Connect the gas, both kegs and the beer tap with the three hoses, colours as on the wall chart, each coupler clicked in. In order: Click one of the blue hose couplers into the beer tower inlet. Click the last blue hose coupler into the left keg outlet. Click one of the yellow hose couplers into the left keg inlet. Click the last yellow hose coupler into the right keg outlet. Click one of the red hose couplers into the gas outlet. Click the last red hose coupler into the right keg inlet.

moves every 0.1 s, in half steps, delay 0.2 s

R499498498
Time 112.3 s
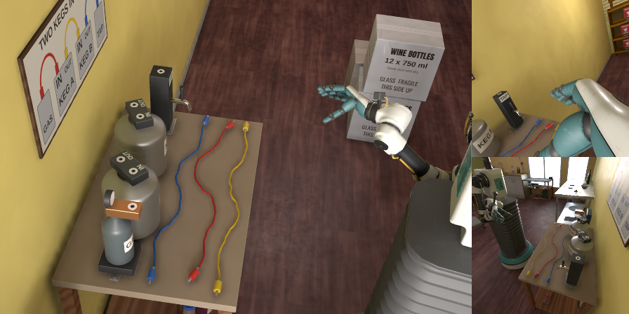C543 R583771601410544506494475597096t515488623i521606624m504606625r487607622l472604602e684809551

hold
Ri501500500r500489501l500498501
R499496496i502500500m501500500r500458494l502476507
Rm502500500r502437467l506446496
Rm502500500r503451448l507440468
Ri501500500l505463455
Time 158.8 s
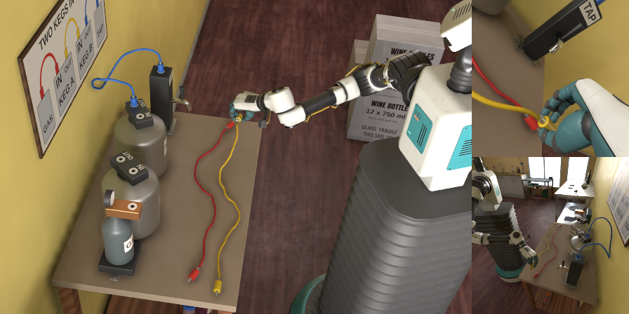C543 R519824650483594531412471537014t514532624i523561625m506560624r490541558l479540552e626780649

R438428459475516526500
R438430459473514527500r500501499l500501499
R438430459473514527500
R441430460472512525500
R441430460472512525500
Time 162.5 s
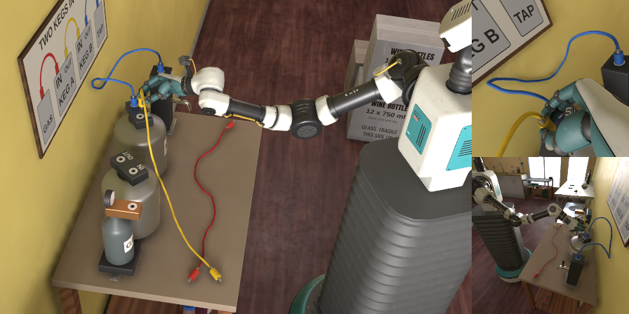C543 R447776601422550463462508592014t514532624i524561625m506560625r490543556l478542551e569779591

R500508496
R502506499
R502504499
R500504500
R500502500
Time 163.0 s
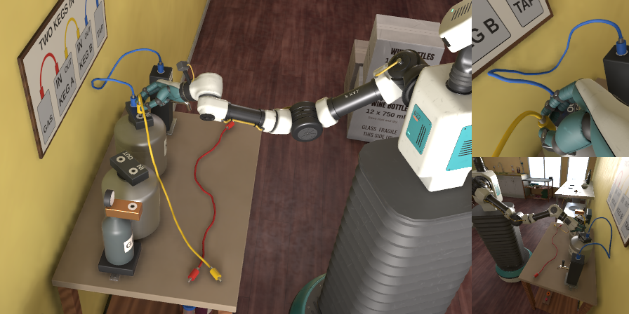C543 R446779599422550463462508592014t515532624i524561625m506560625r490543556l478542551e570779590

R502502499
R504502498
hold
hold
Rt502519493i498490497m499491496
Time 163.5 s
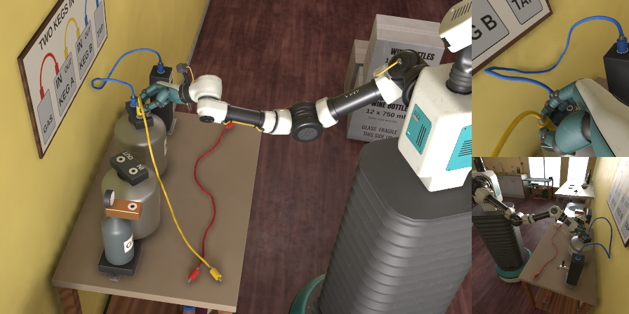C543 R446780600422550463462508592014t515532624i524561625m507560625r490543556l478542551e570779590

Rt502522492i498489496m499489495
R503498496t503524491i498488496m499488495
R505502496505500502500t504528489i498486495m499487494
R505508496512500506500t504529488i497486495m499486494
R504516494514500506500
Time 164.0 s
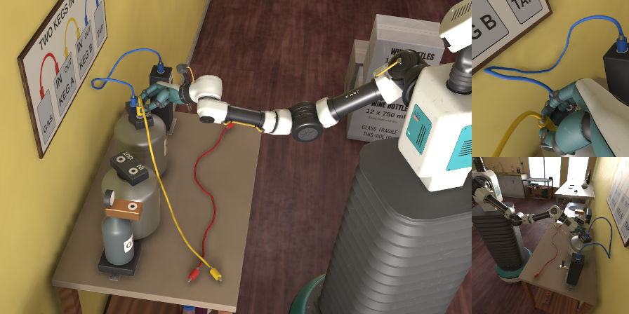C543 R446780600422550463462508592013t514533624i524561625m506560625r490543556l478542551e570780590

R502518495512500506500m500486493
R502522495508500503500
R501524493505500502500
R501522493505500502500
R500524491504500500500
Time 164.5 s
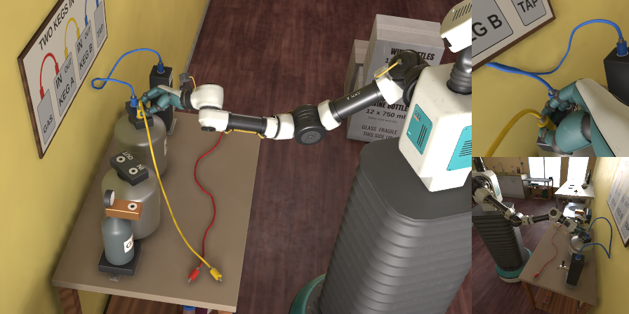C543 R446783599419550468462497592013t516533624i523561626m507560624r490543556l478542551e572782589

R498526492t500527488i498484493
R498528492503500496500
hold
R497526493t500526488i496483494m498486494
hold
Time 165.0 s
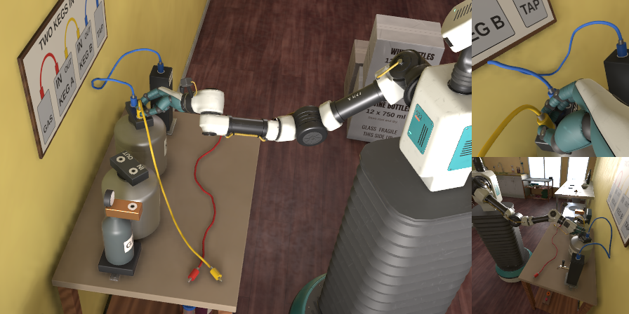C543 R446784599418549470462492592013t519535623i525563625m507561625r490543556l478542551e572783589

hold
hold
R497514495
R500504496498500496500
R502496495499500498500
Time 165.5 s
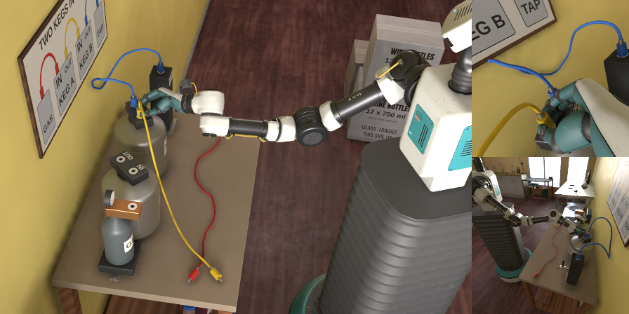C543 R447785599418549470462493592013t519536623i524564626m506562625r490543556l478542551e572783589

R503490496t499519492i498486495m499488495
R503490496t500507498i500495499m500496499
R505490496t501499500i500501500m500501500
Rt501497500i500503500m500503500
Rt501497500i500504500m500504500
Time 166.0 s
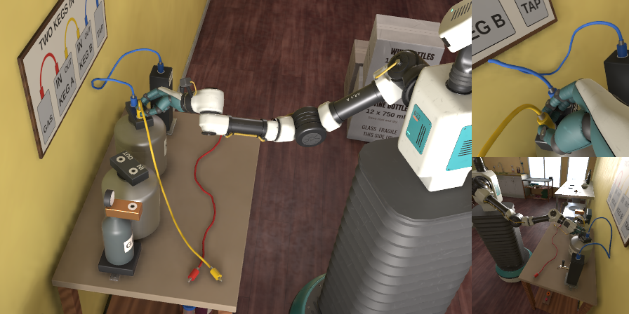C543 R447784598419550470462493592016t519534623i524566626m506564625r490543556l478542551e573783589

hold
Rt499494501i500505500m500505500r500499501l500499501
R505492502501500502500t497491501i500505500m500507500r500498504
R512488506503498501500t497491501l501498505
R524478513507494501500t497494500i500501499m500503500r500499507l501499503
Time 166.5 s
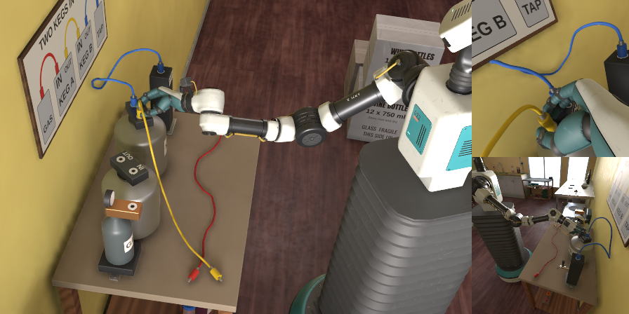C543 R447783598419550470462493592029t518527624i524572626m506570625r490542558l478541552e573783589

R538470519509490500500t498497500l501499506
R556464524515480499500r500500504
R567464523520472499500r500500502
R564474513521466498500l500500502
R555486502521466497500r500500501
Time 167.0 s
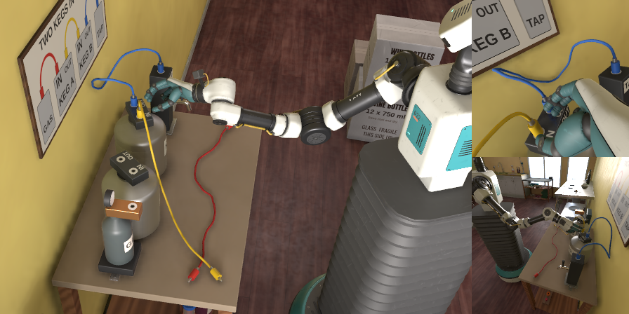C543 R459776604424554464448482583037t515521624i524573625m506573625r490540565l479539559e581789600

R545496492520464495500
R540504485517466494500
R535512481518466496500
R532518475518466496500
R530522470518464496500
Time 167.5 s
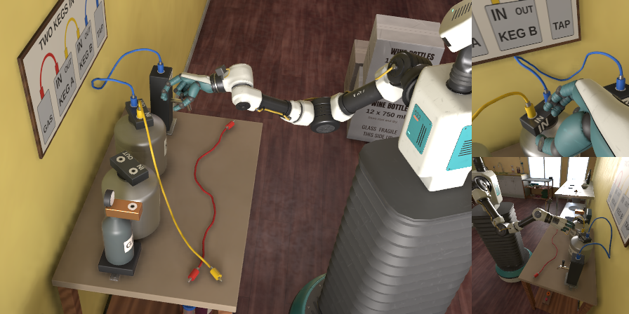C543 R470778601440564453424472559037t515521624i524573625m506573625r490540566l479539560e590791615

R528526466518464496500
R529532464518464496500
R528534462518466496500
R527534460516466497500
R527536456516464497500
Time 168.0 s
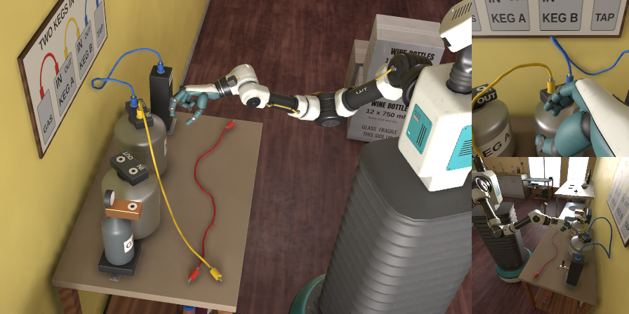C543 R477786593456573448410469531037t515521624i524573625m506573625r490540566l479539560e594791621

R529538455517464498500
R529538455517464498500
R528538457514464497500
R528538457514464497500
R529540459514464497500
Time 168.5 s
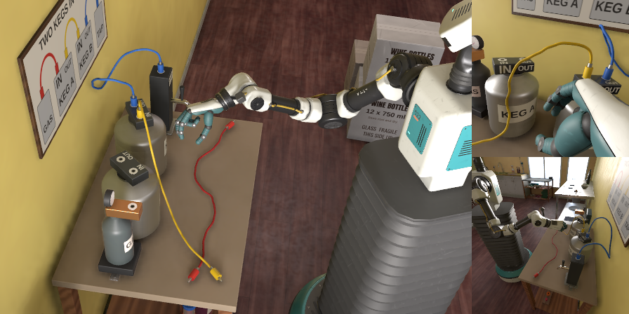C543 R486799581477582448405469493037t515521624i524573625m506573625r490540566l479539560e595792619

R529542459514462497500
R530540461513462498500
R531538463513464500500
R528534466513468498500
R524530471511472499500
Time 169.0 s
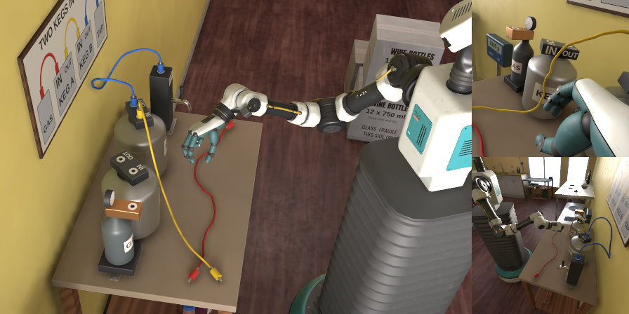C543 R493810571494589454413473460037t515521624i524573625m506573625r490540566l479539560e594794615

R518522478506478499500
R514514484504486500500
R509506491503492501500
hold
hold
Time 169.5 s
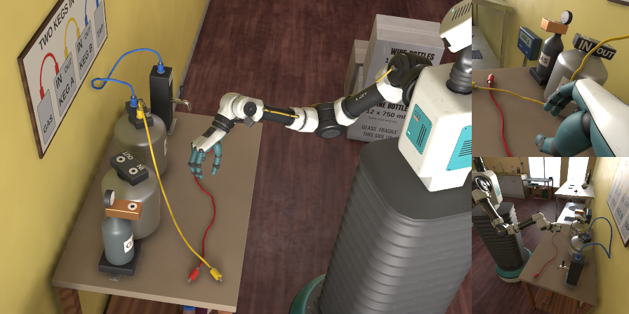C543 R497815567501591458420476446037t515521624i524573625m506573625r490540566l479539560e593794611

hold
B501503501
B503512503
B507524506
B510537510
B512547513
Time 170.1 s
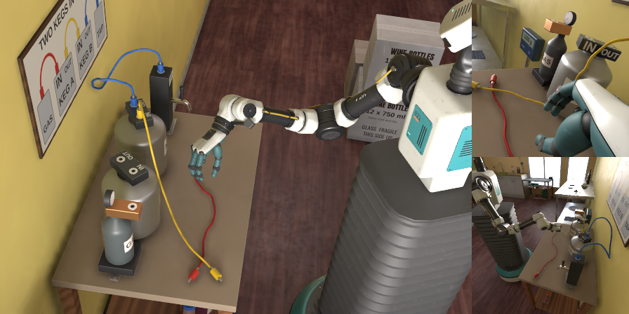C543 R497815562501591458420475445037t515521624i524573625m506573625r490540566l479539560e592795605

B515555515
B516559516
B516561516
B515559516
B514554515
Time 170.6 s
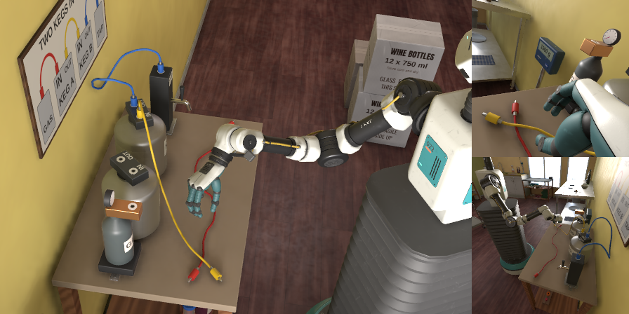C543 R497815516504591458424476440037t515521624i524573625m506573625r490540566l479539560e590795571

B513547513
B510537510
B507525507
B503513503
hold
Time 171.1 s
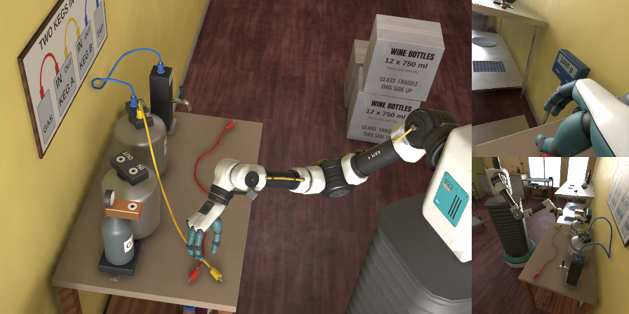C543 R499815488505591459426476437037t515521624i524573625m506573625r490540566l479539560e589794545

hold
hold
hold
hold
hold
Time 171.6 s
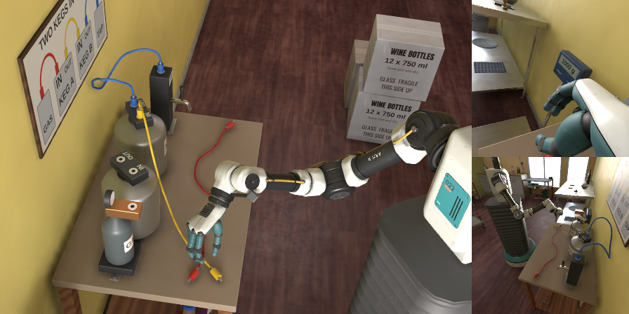C543 R499816489505591458426476437037t515521624i524573625m506573625r490540566l479539560e590794543

hold
hold
hold
hold
R500502517501500497500
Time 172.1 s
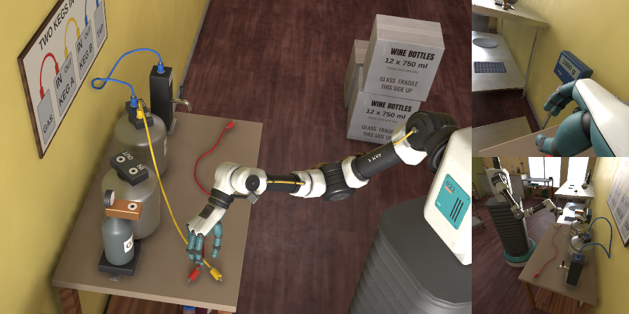C543 R499815489505591458426476437037t515521624i524573625m506573625r490540566l479539560e590794543

R499510539502502493500
R499518562502504489500
R500526572502504487500
R505540568502504487500
R511552554500504487500
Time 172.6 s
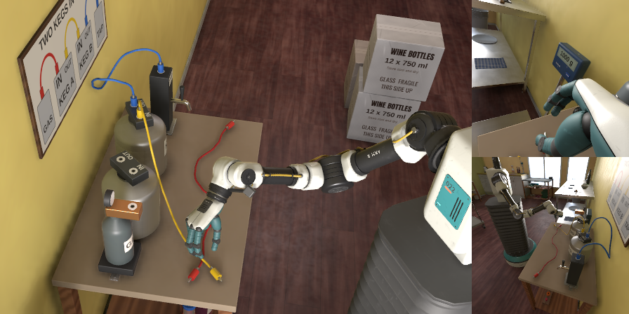C543 R499821502512591459423483439037t515521624i524573625m506573625r490540566l479539560e589791551

R514556527499504490500
R513554506500502494500
R512542492
R509528490499500498500
R506512494
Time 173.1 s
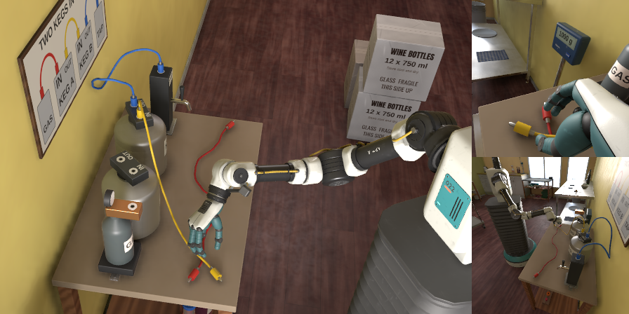C543 R502834507517589459421488440037t515521624i524573625m506573625r490540566l479539560e591791553

R503502497
hold
hold
R509518484i500501500
R517538471t500505499i500498500m500497499r500500499l500500499
R518544468t500504500i500496500m500495500r500499500l501500500
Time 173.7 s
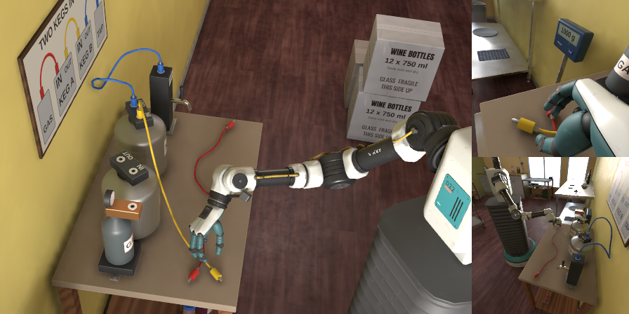C543 R502836506518589458420488441037t515521624i524573625m506573625r490540566l479539560e591793551

R515534476t500504500
R511522483i500496500m500496500
R509514490t500503500i500496500m500495500
R505504496i500496500m500495500r500501500
Rt499503500i500496500m500495500
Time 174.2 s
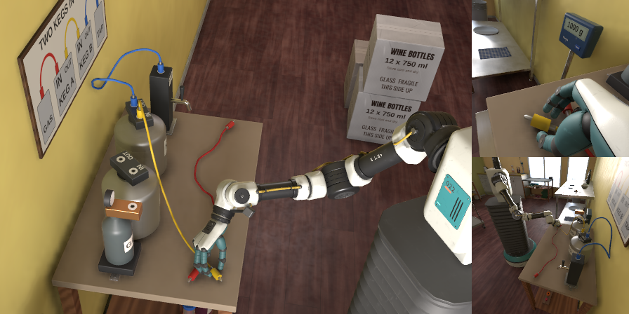C543 R505846500518589458420488441027t515526624i524568625m506567625r490540566l479539560e594796546

Ri500496500m500495500
Rt499503500i500496500m500495500
Rt499503500i500496500m500495500
Rt499499500i500496500m500499500
Ri500496500
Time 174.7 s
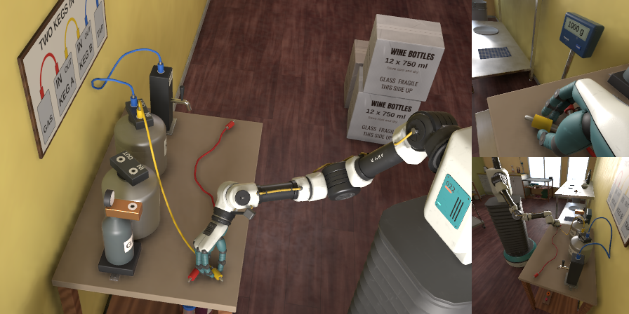C543 R505846500517589458420488441018t515529624i524562625m506561626r490540566l479539560e594796545

Rt500502500i500499500m500498499
Rt501512497i499496498m500494497r500500498l500500498
R504492501503498501500t502522494i498492497m499489496r500500497
R500478500506498506500t502526491i498489496m499487495l500500497
R494456502509496514500t501521493i498490497m499489496r500500497
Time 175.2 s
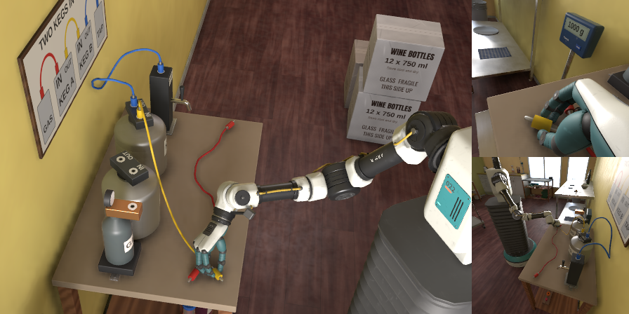C543 R505846500517589458421488440015t516530624i524559625m506560625r490540565l479539559e594796546

R489436506513492519500t501516495i499492497m500490496r500500497l500500497
R481422511518490521500r500500497
R470410517522490526500r500500497l501501498
R461406522523490528500t500517494r500500497l501501498
R454404527523490530500
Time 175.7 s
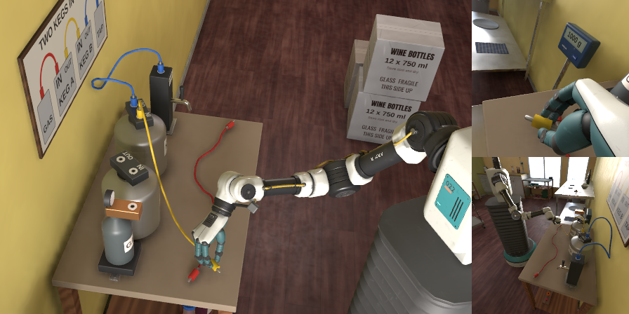C543 R500830503504596472427483433014t516531624i524559625m507560626r491540560l479540554e593795549

R449408531523492530500r499501498l500500498
R446408534523492530500t501520493i498492497m499489494
R447410536523492530500t501522492i498490497m499488494l499501499
R446410538523494530500t501525491i498489496m499487493r500501499
R446412538523494530500m499487494l500501499
